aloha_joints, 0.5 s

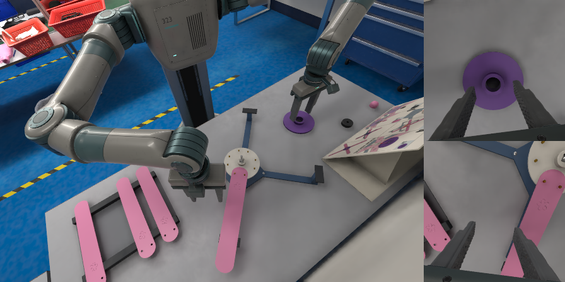R joints 87 30 -84 87 -94 94 -98, 677 -167 118, 1 0 -100, 44 90 0, 67. L joints 108 55 -124 122 -91 68 68, 500 307 54, -1 0 -100, 7 -100 0, 66. Torso joints 659. Base. Camera 887 -167 680, -56 13 -82, 39 91 -12
[1.886, 0.956, -2.168, 2.125, -1.588, 1.191, 1.186, 0.52, 1.514, 0.532, -1.464, 1.517, -1.635, 1.638, -1.708, 0.52, 0.659, 0.000, 0.000, 0.000]

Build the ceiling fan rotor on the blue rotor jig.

[1.885, 0.955, -2.168, 2.124, -1.589, 1.191, 1.186, 0.52, 1.471, 0.827, -1.463, 1.583, -1.642, 1.599, -2.396, 0.52, 0.659, 0.000, 0.000, 0.000]
